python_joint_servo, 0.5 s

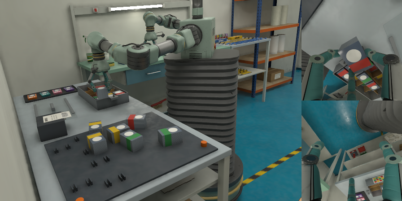R joints 100 48 -82 126 -117 121 134, 385 -203 199, 0 0 -100, 10 100 0, 142, tips 0 -82 147, 71 41 147, -71 41 147. L joints 72 68 -60 101 -142 130 22, 451 438 128, 0 0 -100, 77 63 0, 62, tips 0 43 146, 32 -19 146, -32 -19 146. Torso joints 315. Base. Camera -178 1504 478, 31 -89 -34, -95 -31 -8
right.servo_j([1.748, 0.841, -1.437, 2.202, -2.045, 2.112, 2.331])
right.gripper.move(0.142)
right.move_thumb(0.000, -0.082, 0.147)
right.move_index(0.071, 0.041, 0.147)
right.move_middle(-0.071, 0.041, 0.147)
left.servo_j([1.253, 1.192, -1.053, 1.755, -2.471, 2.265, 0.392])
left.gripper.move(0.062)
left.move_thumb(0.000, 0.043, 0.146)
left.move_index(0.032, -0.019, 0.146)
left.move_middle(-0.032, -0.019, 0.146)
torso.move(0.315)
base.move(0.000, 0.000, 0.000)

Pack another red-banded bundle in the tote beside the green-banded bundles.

right.servo_j([1.750, 0.842, -1.436, 2.204, -2.043, 2.113, 2.331])
left.servo_j([1.413, 0.827, -1.209, 1.459, -2.526, 2.250, 0.619])
left.gripper.move(0.047)
left.move_thumb(0.000, 0.033, 0.144)
left.move_index(0.029, -0.012, 0.145)
left.move_middle(-0.030, -0.011, 0.145)
